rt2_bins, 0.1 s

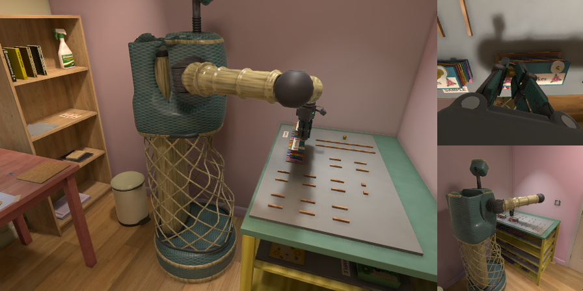R 603 -43 106, 0 0 -100, -42 -91 0, 16. Base. Camera 470 -1342 632, -20 88 -43, 97 23 0

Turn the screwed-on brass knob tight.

0 127 128 128 128 128 91 239 128 128 128
